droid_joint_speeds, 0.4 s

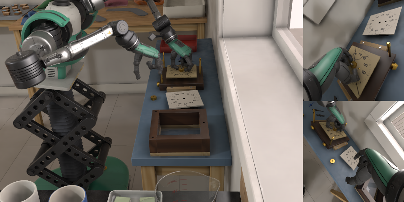R joints 102 90 -81 136 83 -63 25, 420 -242 993, 1 0 -100, 91 41 1, 47, tips 15 4 123, 15 89 124, 7 44 74, -10 40 66, -21 39 59. L joints 119 27 -120 103 71 -41 56, 536 -6 895, 0 1 -100, -85 53 1, 17, tips 17 -25 107, 17 -69 107, 6 -44 73, -10 -39 63, -21 -40 58. Torso joints 217. Base. Camera 555 -1508 1552, -9 88 -47, 100 7 -7

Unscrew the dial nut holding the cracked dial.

[0.00, 0.00, 0.00, 0.00, 0.00, -0.01, 0.00, 0.51, 0.000, 0.000, 0.000, 0.000, 0.000, 0.000, 0.000, 0.000, 0.000, 0.000, 0.000, 0.000, 0.000, 0.000, 0.000, -0.43, 0.16, 0.46, -0.39, 1.22, -0.01, -2.50, 0.82, 0.000, 0.000, 0.000, 0.000, 0.000, 0.000, 0.000, 0.001, 0.003, 0.000, 0.000, 0.004, 0.000, 0.002, 0.003, -0.001, 0.000, 0.000, 0.000]
